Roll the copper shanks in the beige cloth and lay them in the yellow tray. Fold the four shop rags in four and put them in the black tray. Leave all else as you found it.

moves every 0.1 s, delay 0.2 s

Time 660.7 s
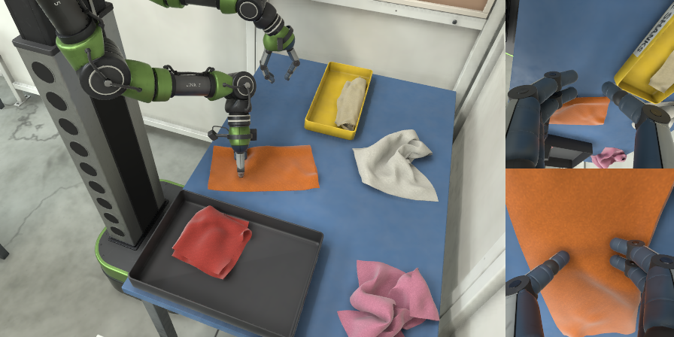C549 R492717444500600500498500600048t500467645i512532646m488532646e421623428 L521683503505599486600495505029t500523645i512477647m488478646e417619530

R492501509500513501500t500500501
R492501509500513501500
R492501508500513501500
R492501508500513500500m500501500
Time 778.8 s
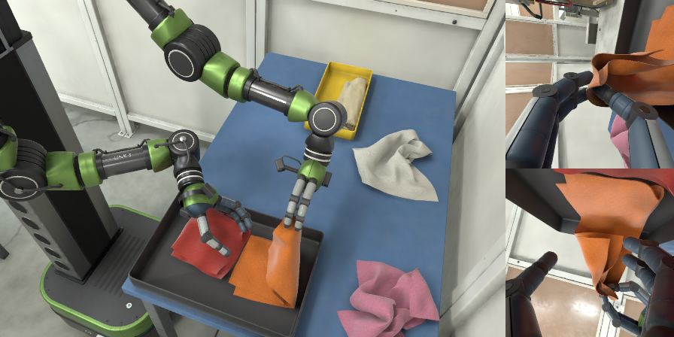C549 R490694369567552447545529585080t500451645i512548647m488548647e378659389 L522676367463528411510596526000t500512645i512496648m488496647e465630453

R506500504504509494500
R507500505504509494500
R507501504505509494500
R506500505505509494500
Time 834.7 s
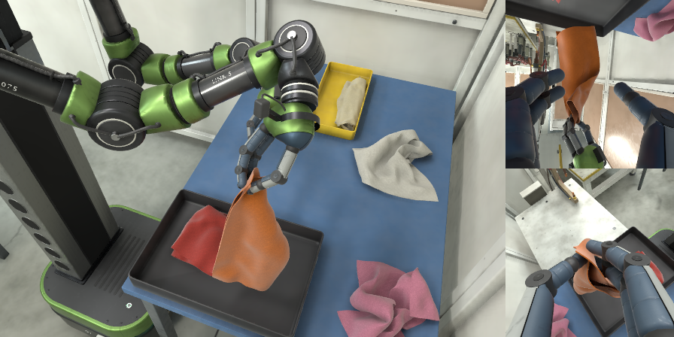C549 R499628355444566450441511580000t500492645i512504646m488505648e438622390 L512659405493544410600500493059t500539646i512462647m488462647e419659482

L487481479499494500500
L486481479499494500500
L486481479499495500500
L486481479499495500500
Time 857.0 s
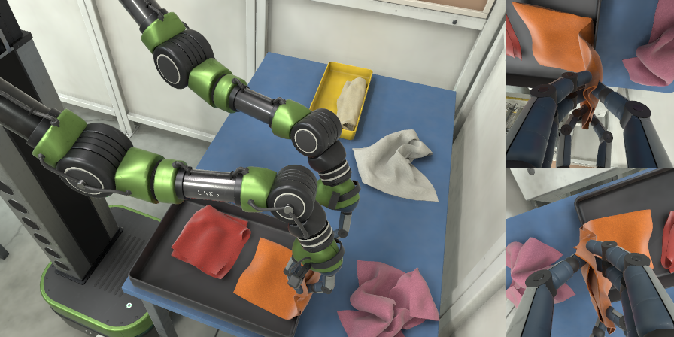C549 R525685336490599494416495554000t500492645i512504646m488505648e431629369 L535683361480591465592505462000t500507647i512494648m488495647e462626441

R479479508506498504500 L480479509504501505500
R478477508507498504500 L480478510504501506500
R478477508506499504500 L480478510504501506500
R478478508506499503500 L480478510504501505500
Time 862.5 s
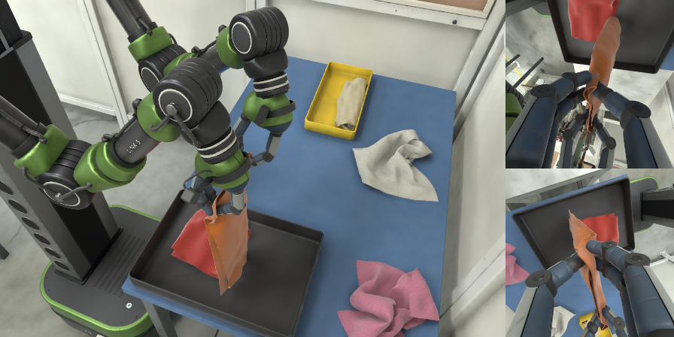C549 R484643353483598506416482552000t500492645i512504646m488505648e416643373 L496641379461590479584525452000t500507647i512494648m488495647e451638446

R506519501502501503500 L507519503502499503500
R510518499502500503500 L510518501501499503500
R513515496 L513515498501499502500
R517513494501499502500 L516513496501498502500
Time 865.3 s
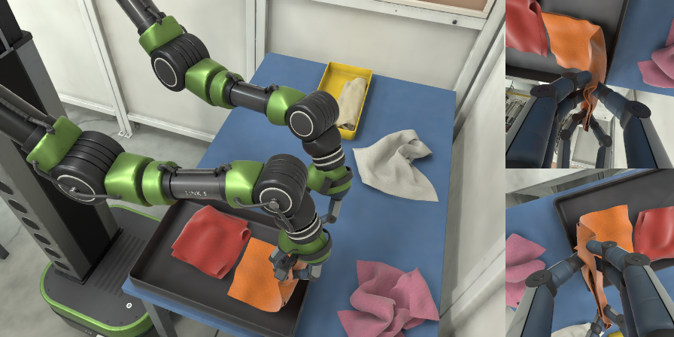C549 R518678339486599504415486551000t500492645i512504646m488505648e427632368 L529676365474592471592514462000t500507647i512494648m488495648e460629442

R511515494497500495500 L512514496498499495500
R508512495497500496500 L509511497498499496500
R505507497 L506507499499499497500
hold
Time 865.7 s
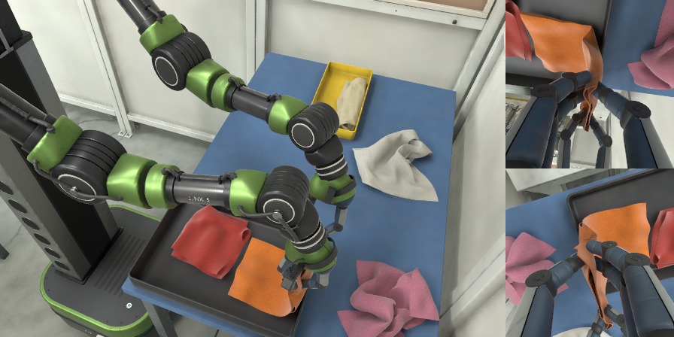C549 R523683337492600501414493551000t500492645i512504646m488505648e428632368 L533681363479592468592508463000t500507647i512494648m488495648e460628442

hold
hold
hold
R496501501500500498500 L497501502500500498500
R493502503500500496500 L493502503500500496500
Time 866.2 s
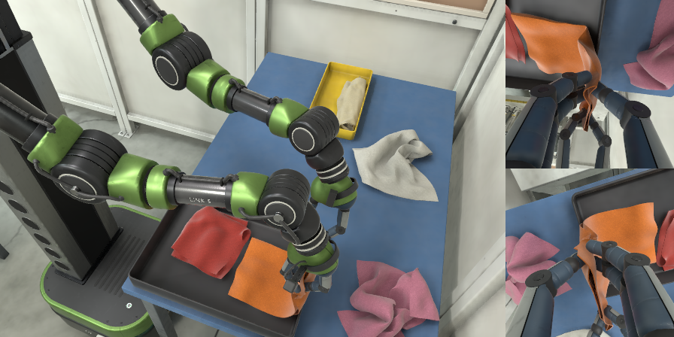C549 R524684337493600499414495551000t500492645i512504646m488505648e428631368 L535683363481593467593506463000t500507647i512494648m488495648e461628442

R488503505499500494500 L488504506499500494500
R484505506499500493500 L484505507499500492500
R482506508498500492500 L481507509499500491500
R481508508498500491500 L479508509499500491500
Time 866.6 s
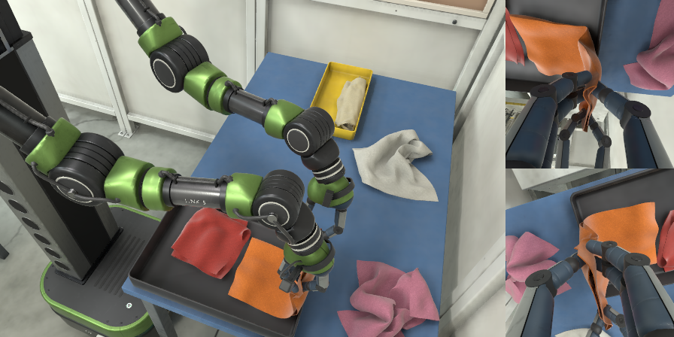C549 R523685337497600499414498551000t500492645i512504646m488505648e425635368 L533683363484593467593503463000t500507647i512494648m488495648e458631443

R480509508498500492500 L479509509499500492500
R479511508498499492500 L479510509499500493500
R479511509498499493500 L479512510499500493500
R479513509499499493500 L478513510499500493500
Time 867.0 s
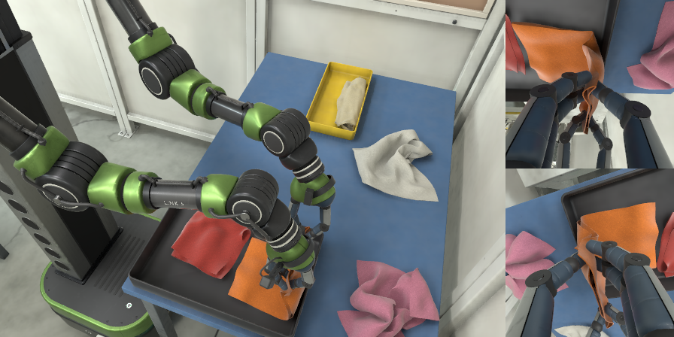C549 R517688340506600497414507551000t500492645i512504646m488505648e415643371 L527686366493594466593493463000t500507647i512494648m488495648e449640448

R480514509499499493500 L478514510500500493500
R480515508499499494500 L479514509500500494500
R481516508500499496500 L480515509501500496500
R482516508501499498500 L481516508502500498500
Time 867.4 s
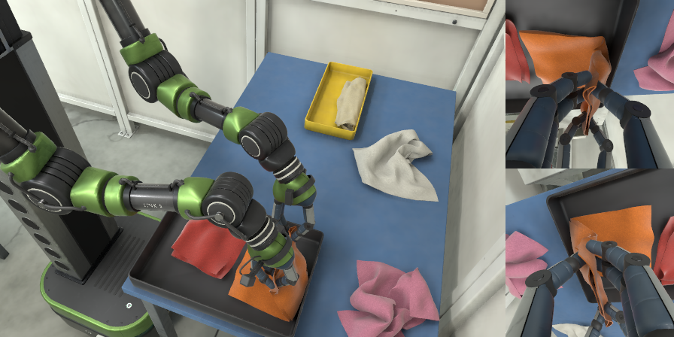C549 R511692343514599495415514550000t500492645i512504646m488505648e404650374 L521690369501594465592486463000t500507647i512494648m488495648e440647453

R483517507502499500500 L482517508503500499500
R484518507502499501500 L482518508503499500500
R485518506502499501500 L483517507503499500500
R486517506502499501500 L484517507504499501500
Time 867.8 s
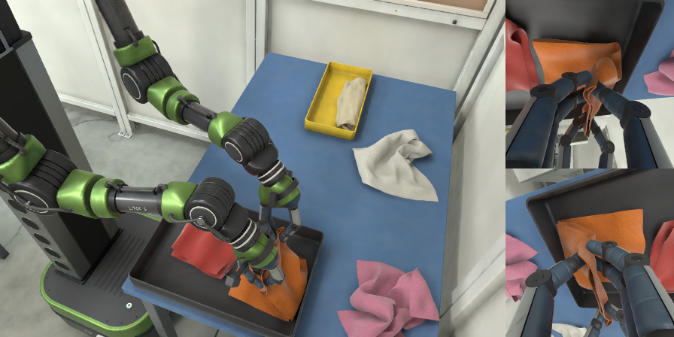C549 R505697345517598496414517549000t500492645i512504646m488505648e397653376 L515696371504594467591483463000t500507647i512494648m488495648e435650457

R487515506503499501500 L486516506504500501500
R489514505504499503500 L488515506504500503500
R491512504504499505500 L489514505504500504500
R493511503505499506500 L491512504505500506500
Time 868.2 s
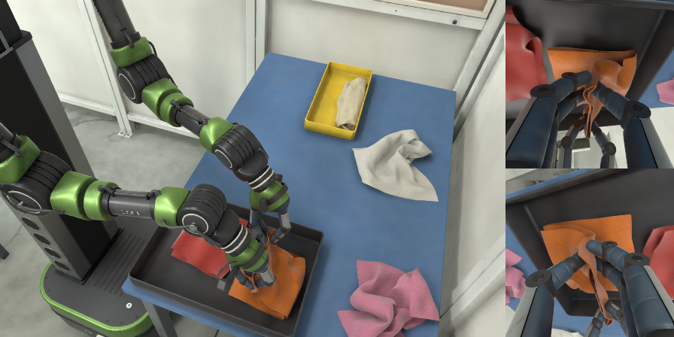C549 R501703347516599499414515548000t500492645i512504646m488505648e392655377 L510701373504596471592485463000t500507647i512494648m488495648e431652459

R495509502505500507500 L493511503505500507500
R496508502505500507500 L495510502505500508500
R496508501505500508500 L496510502505500509500
R496508501505499508500 L496508502505500509500
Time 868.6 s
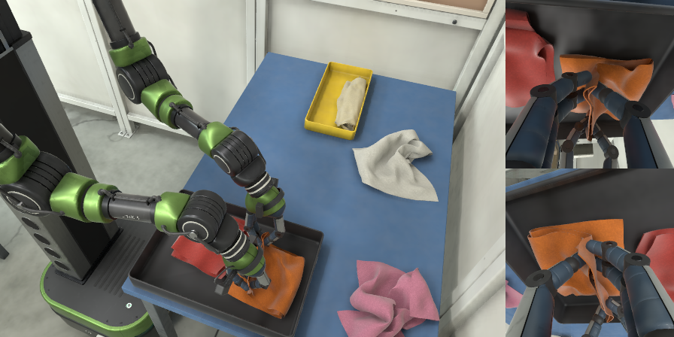C549 R498707348510599504413507548000t500492645i512504646m488505648e393655376 L507706375499597476592492463000t500507647i512494648m488495647e432652458

R496507501506499508500 L496508503505500508500
R497506501505499507500 L496508503505500508500
R497507502505500507500 L496509502505500508500
R497507502505500507500 L496509502505500508500
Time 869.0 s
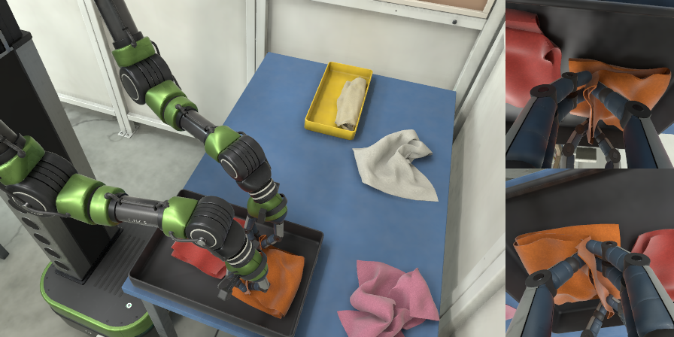C549 R497710349501600510412496548000t500492645i512504646m488505648e397653375 L505709375489598481593503462000t500507647i512494648m488495647e435649455

R497506501505500506500 L497507502504500507500
R497504501504500505500 L497505502503500505500
Ri500484492 L498503502502500503500
R498501501501500502500
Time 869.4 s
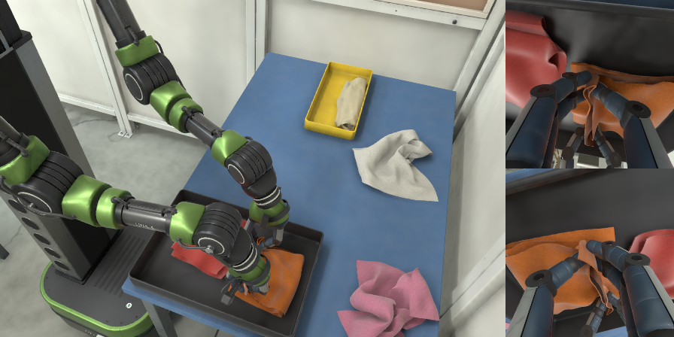C549 R496713349493599515413487547000t500492645i512504646m488505648e401651373 L504712375480597487592513463000t500507647i512494648m488495647e439647452

L499501502501500501500
hold
hold
hold
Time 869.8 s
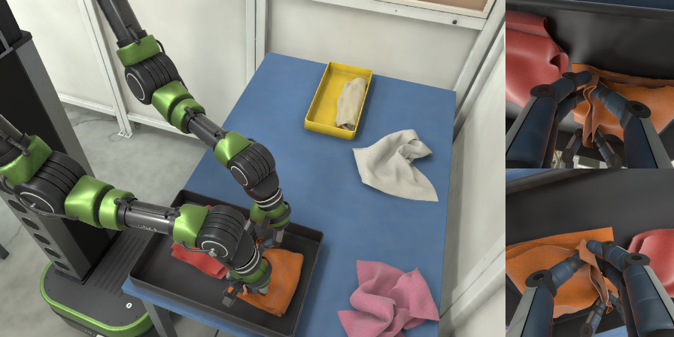C549 R496713350491598517413483547000t500492645i512504646m488505648e403650372 L504713376478597488591517463000t500507647i512494648m488495647e440646451

R500498500499500499500 L500497501499500498500
R500495499498500497500 L501493501498500496500
R502490499496500495500 L502488500497500494500
R503486499495500493500 L503484499496500492500
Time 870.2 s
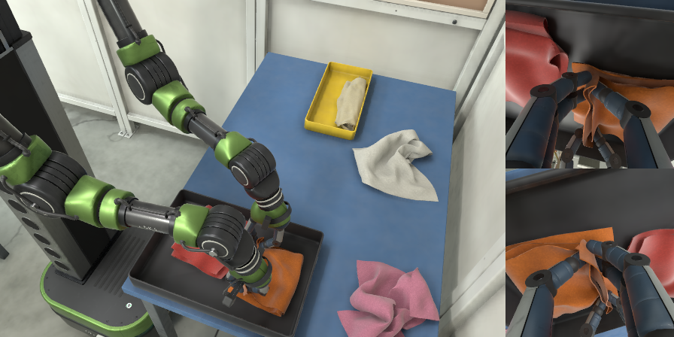C549 R496713349491598517413484547000t500492645i512504646m488505648e403650373 L504713376478597488592516463000t500507647i512494648m488495647e440646450

R504482498494501492500 L504482499495500491500
R506481498493501491500 L506480498494500490500
R507481497493501491500 L507480498494500491500
R509482497493500491500 L510480496494500491500
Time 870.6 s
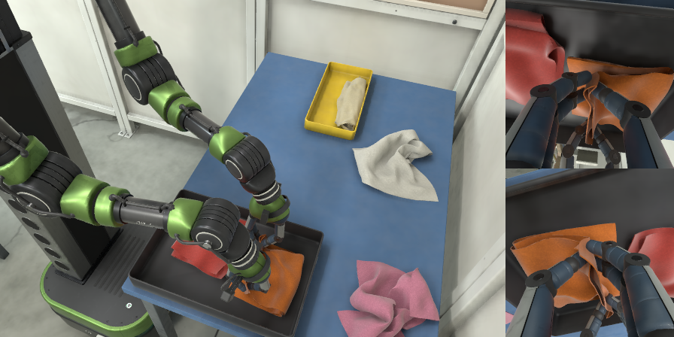C549 R497709349498599511412493548000t500492645i512504646m488505648e400652374 L505708375486598483592507463000t500507647i512494648m488495647e437648453

R511482496493501492500 L512481495494500491500
R513482495494501492500 L514481495494500491500
R515482494494501492500 L516481494494500491500
R517481494494501492500 L518481493494500491500
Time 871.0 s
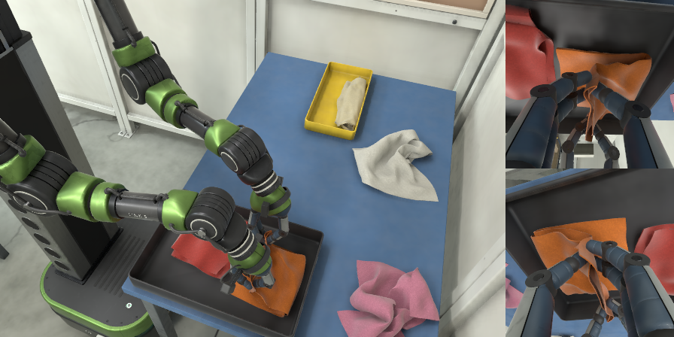C549 R501703347507600503413505548000t500492645i512504646m488505648e397653375 L509702373496597477593495462000t500507647i512494648m488495647e435650455

R518481493493501492500 L520481492494500491500
R519481493493501492500 L520481492494500492500
R516484494494501492500 L517484494495500493500
R513487495496501494500 L513487495496500494500
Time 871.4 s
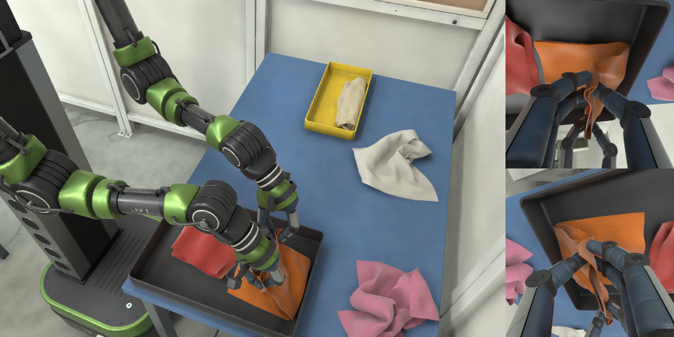C549 R507697345516599496414516549000t500492645i512504646m488505648e398653376 L515696371506595470591483463000t500507647i512494648m488495647e435650456

R507492497 L508492497
R503495499499500498500
R500498500499500499500
hold
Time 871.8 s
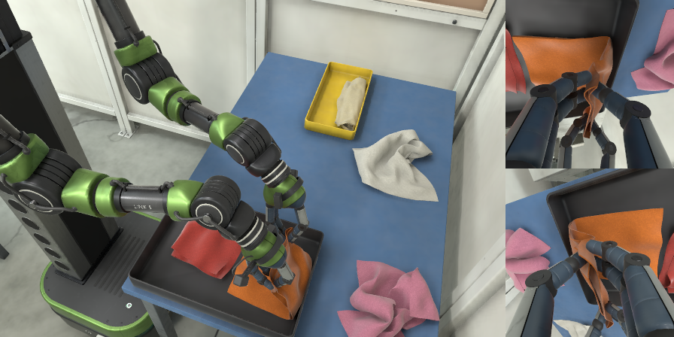C549 R511693343522597492416523548000t500493645i512504646m488505648e400652376 L520692369511594467590476464000t500507647i512494648m488495647e436649455

hold
L499499501
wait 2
R497502501499500499500 L496502502499501499500
R494504503499500498500 L493504503499501497500
R489508505498500496500 L488509505498500495500
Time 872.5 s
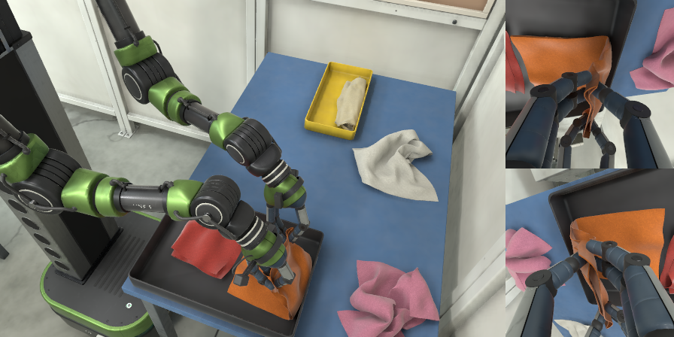C549 R511693343523597491416524548000t500493645i512504646m488505648e400652376 L520692369511593466590476464000t500507647i512494648m488495647e436649455

R486510506497499494500 L485512506497500493500
R484513507496499493500 L482514507497500492500
R484514507496499492500 L482515507497500491500
R484515507496499492500 L482516508497500491500
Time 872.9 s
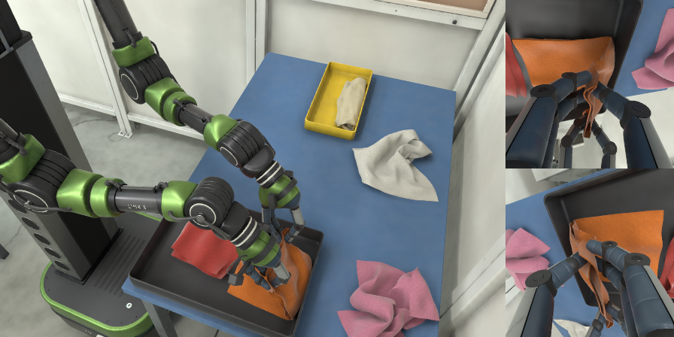C549 R509696344526596489417528548000t500493645i512504646m488505648e395654377 L517694370515592465589472464000t500507647i512494648m488495647e432651458

R484515507496499492500 L483516507497500492500
R485515507495500492500 L483517507497500492500
R485516507496500493500 L484517507497500492500
R486517506496499493500 L484518506498500492500
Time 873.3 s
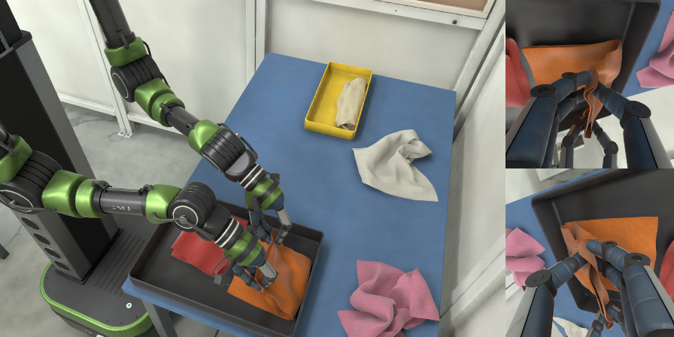C549 R504700346534593485419537545000t500493645i512504646m488505648e386657379 L512700372524589462586462465000t500507647i512494648m488495647e425655464

R486518506498498493500 L485519506499499492500
R486519505498498492500 L486520505499499493500
R487518505499498492500 L487520505499499493500
R489516504499498493500 L489517505499499494500
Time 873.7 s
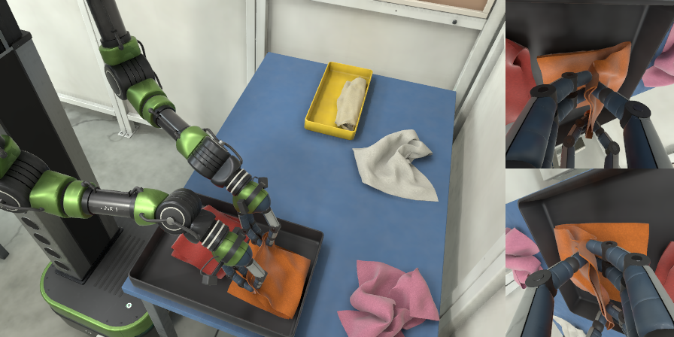C549 R500706348542589482422545543000t500493645i512504646m488505648e378659381 L507705374532586460582454467000t500507646i512494648m488495647e420657468

R492513504499498495500 L491513504500499495500
L494508503
R497504501
hold
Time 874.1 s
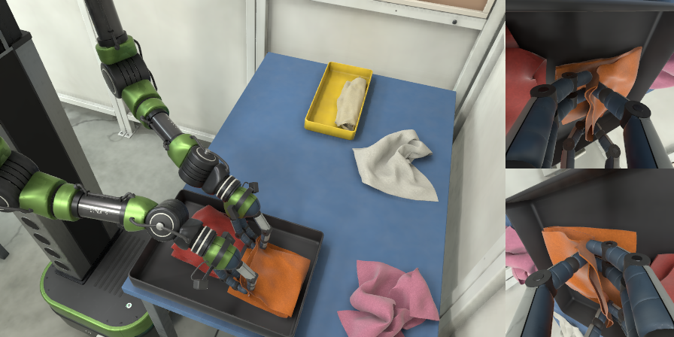C549 R497711349549585482425552540000t500493645i512504646m488505648e372660382 L504711375538583460579448468000t500507646i512494648m488495647e417658471

hold
hold
hold
Rt500522488 Lm500519490
Rt500515492i500490495m500487493 Lt500482490i500514492m500513493
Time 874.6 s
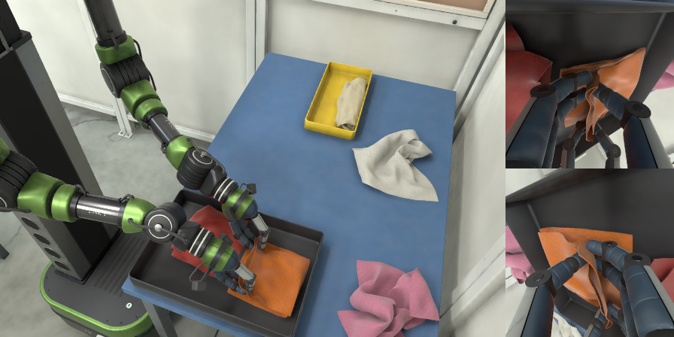C549 R496712349550585482425553540000t500493645i512504646m488505648e371660383 L503712375539583460579447468000t500507646i512494648m488495648e416658471

R500499501t500502498i500502499m500500497 L500499500t500498496i500501497m500500497
Rt500492500i500510500m500509498 Lt500508499i500492499m500491499
Rt500490501i500511501m500510499 Lt500510499i500491499m500490499
Rt500490501i500510500m500510500 Lt500511501i500491500m500490500
Rt500496501i500504501m500505501 Lt500505500i500496500m500496500
Ri500501500m500501500 Lt500501500
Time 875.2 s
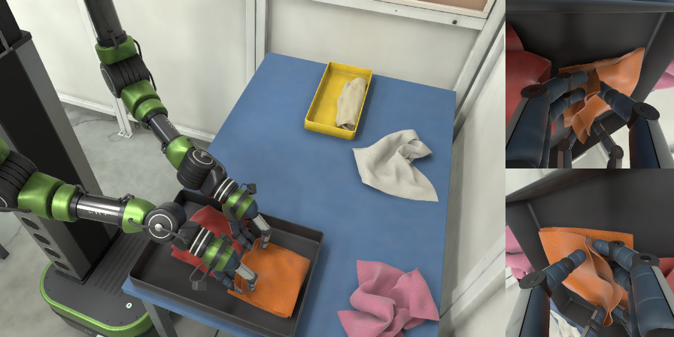C549 R496712349550585482425553540011t500485645i512513646m488513646e371660383 L503712375539583460579447468010t500514645i512487646m488487646e416658471

Rt500501500 Lt500499500
R500499500i500499500m500499500
L500499501
hold
R500499500 L501499500
hold
R500499500
hold
